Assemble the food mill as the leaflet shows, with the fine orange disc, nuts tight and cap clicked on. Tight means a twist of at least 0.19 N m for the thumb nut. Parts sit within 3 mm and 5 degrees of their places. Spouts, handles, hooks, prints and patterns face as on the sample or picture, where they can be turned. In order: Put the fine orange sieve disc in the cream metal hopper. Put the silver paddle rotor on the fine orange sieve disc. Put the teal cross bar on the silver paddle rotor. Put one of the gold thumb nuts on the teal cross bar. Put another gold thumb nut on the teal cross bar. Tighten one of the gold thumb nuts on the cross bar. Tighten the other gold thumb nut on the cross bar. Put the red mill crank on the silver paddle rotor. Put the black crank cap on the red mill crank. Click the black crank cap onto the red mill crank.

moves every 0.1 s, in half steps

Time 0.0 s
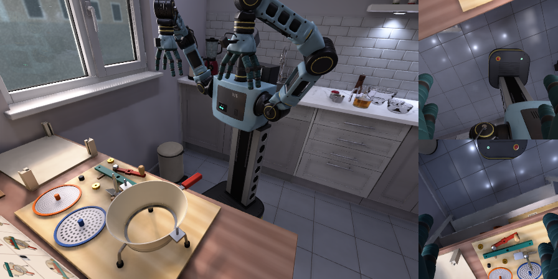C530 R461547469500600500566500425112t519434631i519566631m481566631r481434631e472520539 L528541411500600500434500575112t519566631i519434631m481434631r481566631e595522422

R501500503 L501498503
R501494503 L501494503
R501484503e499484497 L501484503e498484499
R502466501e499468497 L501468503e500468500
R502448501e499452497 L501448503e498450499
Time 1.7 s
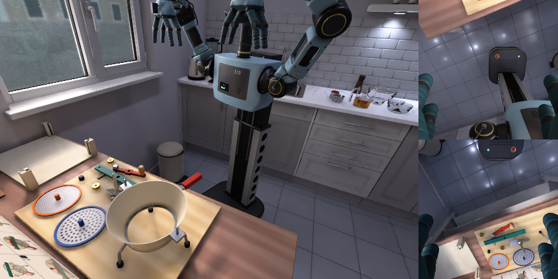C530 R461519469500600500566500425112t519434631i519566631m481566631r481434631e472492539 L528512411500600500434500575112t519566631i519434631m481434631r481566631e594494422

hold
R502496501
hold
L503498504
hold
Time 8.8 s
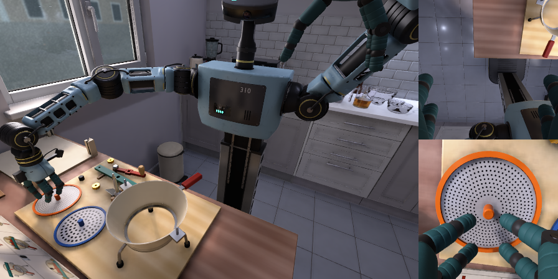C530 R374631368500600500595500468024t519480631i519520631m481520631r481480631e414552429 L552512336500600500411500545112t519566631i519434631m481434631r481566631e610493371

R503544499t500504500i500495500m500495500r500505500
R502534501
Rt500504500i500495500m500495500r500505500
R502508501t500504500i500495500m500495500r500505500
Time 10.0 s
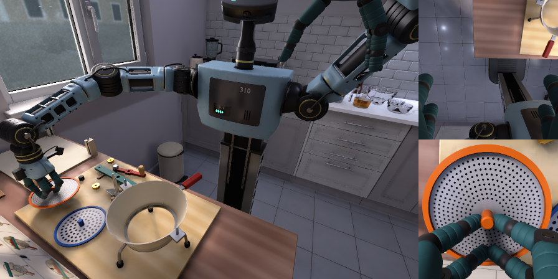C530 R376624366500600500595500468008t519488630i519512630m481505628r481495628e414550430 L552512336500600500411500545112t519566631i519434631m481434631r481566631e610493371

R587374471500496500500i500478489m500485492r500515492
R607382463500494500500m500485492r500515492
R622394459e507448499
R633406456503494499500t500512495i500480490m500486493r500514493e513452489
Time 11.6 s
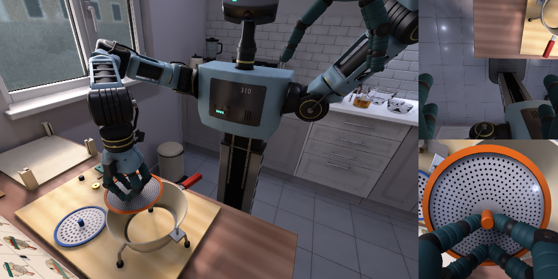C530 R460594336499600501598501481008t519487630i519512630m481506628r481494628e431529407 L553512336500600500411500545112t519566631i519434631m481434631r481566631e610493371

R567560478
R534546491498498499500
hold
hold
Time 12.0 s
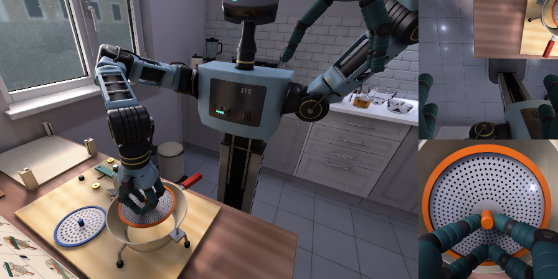C530 R466601333500600500598500482008t519487630i519512630m481506628r481494628e435531402 L553512336500600500411500545112t519566631i519434631m481434631r481566631e610493371

hold
hold
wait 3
R500498504
hold
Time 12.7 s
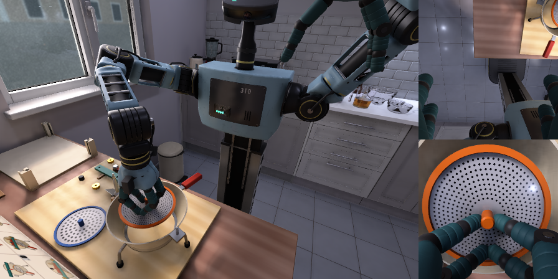C530 R466601333500600500598500482008t519487630i519512630m481506628r481494628e435532402 L553512336500600500411500545112t519566631i519434631m481434631r481566631e610493371

hold
hold
R499520502
R499544502
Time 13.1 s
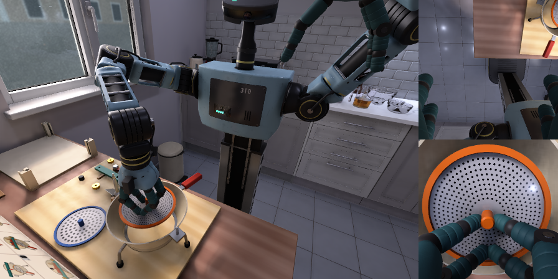C530 R466602333500600500598500482008t519487630i519512630m481506628r481494628e434532402 L553512336500600500411500545112t519566631i519434631m481434631r481566631e610493371

R499574502
R501590503
R500584504
R500568504
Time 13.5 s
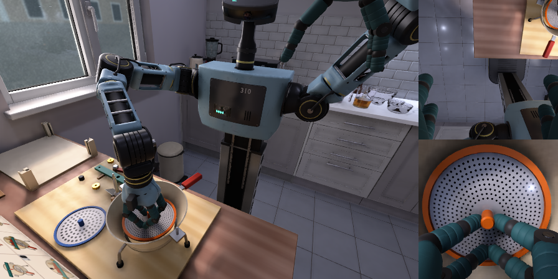C530 R466615333500600500598500482008t519487630i519512630m481506628r481494628e434537400 L553512336500600500411500545112t519566631i519434631m481434631r481566631e610494371

R500550504
R501536503
R501522503
R501510503500500500500
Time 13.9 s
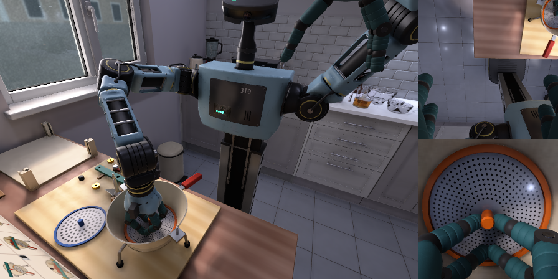C530 R466621333500600500598500482008t519487630i519512630m481506628r481494628e435540399 L553512336500600500411500545112t519566631i519434631m481434631r481566631e610493371

hold
hold
hold
R501500503t500506498i500490496m500494497r500506497
Rt500501500i500501500m500501500r500501500
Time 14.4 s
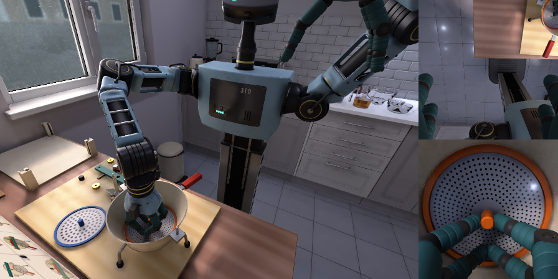C530 R466621333500600500598500482009t519487630i519512631m481506628r481494628e435541399 L553512336500600500411500545112t519566631i519434631m481434631r481566631e610493371

Rt500498500i500502500m500502500r500498500
R499494502t500496500i500504500m500504500r500496500
R499478502t500494500i500506500m500508501r500491501
R498458504t500497500i500502500m500505501r500494501
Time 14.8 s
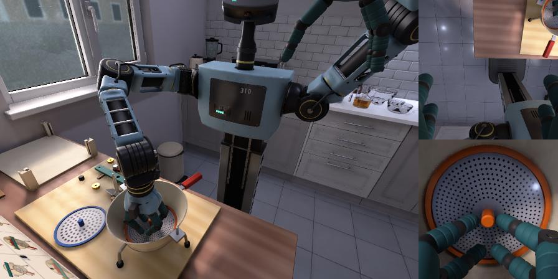C530 R466620333500600500598500482019t519482630i519517631m481512629r481488629e435541399 L553512336500600500411500545112t519566631i519434631m481434631r481566631e610493371

R492430512t500498500i500503500m500507501r500492501
R480408521500498500500m500506501r500494501
R461396541m500505501r500495501
R440394559500496500500m500503501r500497501
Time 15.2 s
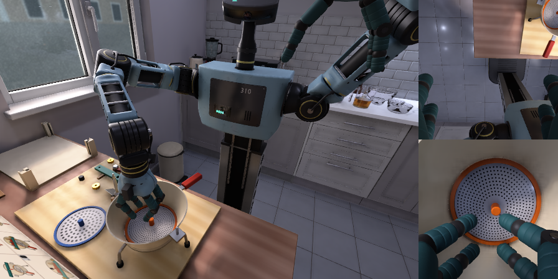C530 R463607337500600500599500483022t519481630i519519631m481518630r481482630e432535403 L553512336500600500411500545112t519566631i519434631m481434631r481566631e610494371

R419406578500494500500t500499501m500502501
R406422591503492499500
R396444602503492499500e440484616
R391462606503492499500
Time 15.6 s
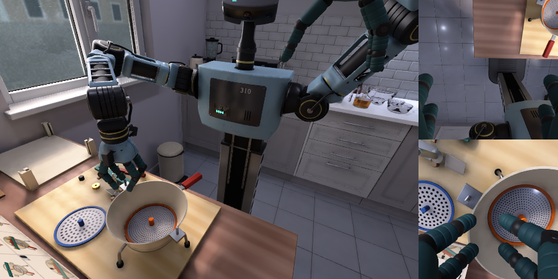C530 R448595350500600499599500487023t519480631i519519631m481519631r481481631e422530419 L553512336500600500411500545112t519566631i519434631m481434631r481566631e610494371

R390488608502492501500
R393512607502492501500
R405544597
R419566582502494501500
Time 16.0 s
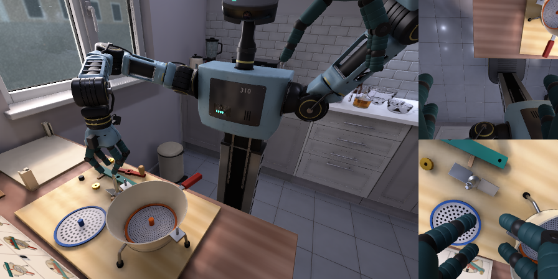C530 R432597366500600499600500491023t519480631i519519631m481519631r481481631e415533438 L553512336500600500411500545112t519566631i519434631m481434631r481566631e610493371

R444576557
R468572535
R487550516
hold
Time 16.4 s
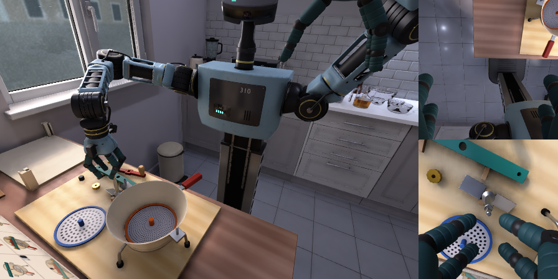C530 R426607371500600500600500492023t519480631i519519631m481519631r481481631e413539445 L552512336500600500411500545112t519566631i519434631m481434631r481566631e610493371

hold
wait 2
R501498503
hold
R502506501
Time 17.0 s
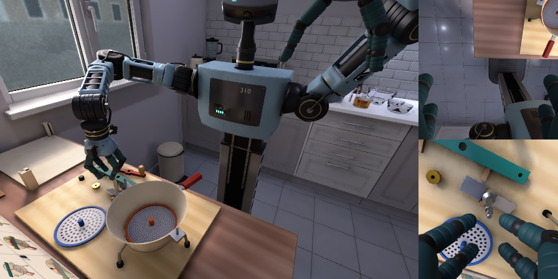C530 R426608371500600500600500492023t519480631i519519631m481519631r481481631e412540445 L552512336500600500411500545112t519566631i519434631m481434631r481566631e610493371

R503520499
R503534499
R501544498e500504487
R503546499
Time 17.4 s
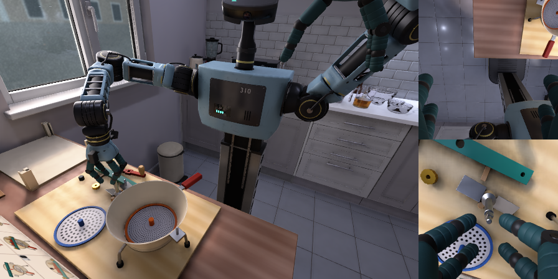C530 R426613371500600500600500492023t519480631i519519631m481519631r481481631e412541444 L552512336500600500411500545112t519566631i519434631m481434631r481566631e610493371

R502546501
R502536501t500506499i500496500m500495500r500504500
R501524503
Rt500506500i500496500m500495500r500504500
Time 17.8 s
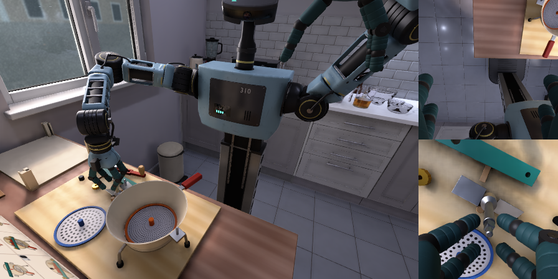C530 R426619371500600500600500492015t519485631i519516631m481515631r481484631e412542443 L552512336500600500411500545112t519566631i519434631m481434631r481566631e610493371

Rt500504500i500496500m500495500r500504500
R502500501i500496500r500504500
R502500501t500506498i500490497m500490497r500509497
R502486501t500512494i500481491m500481491r500518491
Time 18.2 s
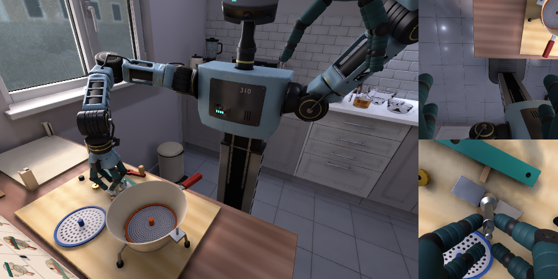C530 R426619371500600500600500492008t519488631i519512631m481508630r481491629e412542443 L553512336500600500411500545112t519566631i519434631m481434631r481566631e610493371

R502464501t500515493i500477488m500478488r500521489
R502432501t500512494i500481490m500486492r500514493
R504402502t500512495i500481491m500488493r500513494
R502382501t500511496i500482492m500489494r500512495
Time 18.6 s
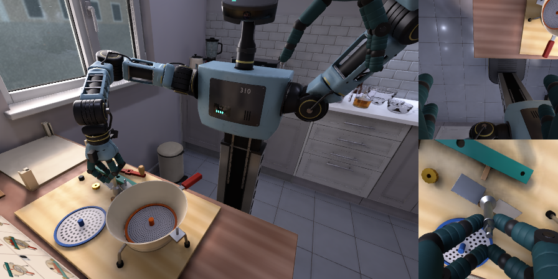C530 R426609371500600500600500492006t519489630i519512630m481505628r481494628e412540445 L552512336500600500411500545112t519566631i519434631m481434631r481566631e610493371

R504370502i500483492r500511495
R506366497t500510496m500489495e510458498
R515362488t500509496i500485493m500491496r500509496e514450485
R535366471503502499500t500508497i500487495m500493497r500507497e520442461
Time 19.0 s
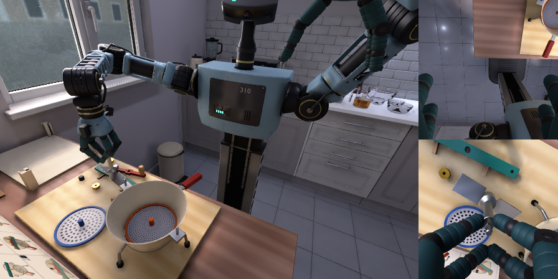C530 R427589370500600500600500492006t519489630i519512630m481505629r481494628e414535446 L552512336500600500411500545112t519566631i519434631m481434631r481566631e610493371

R561378448500506500500t500507497i500488495m500494497r500506497e529436434
R583400426500508500500i500489496r500505498
R600426410500510500500t500506498i500489496m500495498r500504498
R612454400500510500500i500490496m500496498
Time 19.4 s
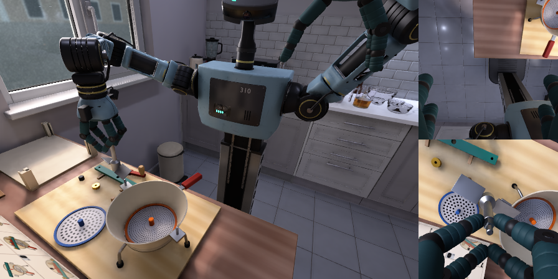C530 R439573358500600500599500488007t519489631i519512631m481506629r481493629e419525434 L552512336500600500411500545112t519566631i519434631m481434631r481566631e610493371

R617482396500510500500t500505498r500503499
R617512396498510499500i500491497m500497499
R612542400498510499500t500505498i500492497r500502499
R599572414498508499500m500498499
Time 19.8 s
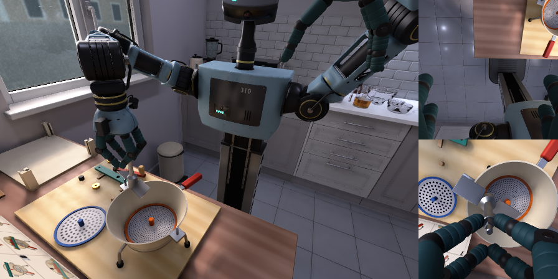C530 R457575342500600501598501483007t519489631i519513631m481506629r481493629e429521416 L553512336500600500411500545112t519566631i519434631m481434631r481566631e610493371

R581600429498506499500t500504498r500502499e551530414
R557608451498504499500i500493497m500498499e535536437
R533600472e519534458
R515574488t500505498i500491496m500496498r500503499
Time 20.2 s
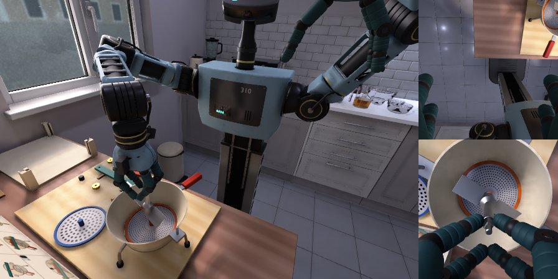C530 R466590334500600501598501480008t519489630i519512631m481506629r481493629e436526404 L553512336500600500411500545112t519566631i519434631m481434631r481566631e610493371

Rt500507498i500489496m500494498r500505498
Rt500508497i500488495m500493497r500506497
Rr500507497
Rt500507498m500495498r500506498
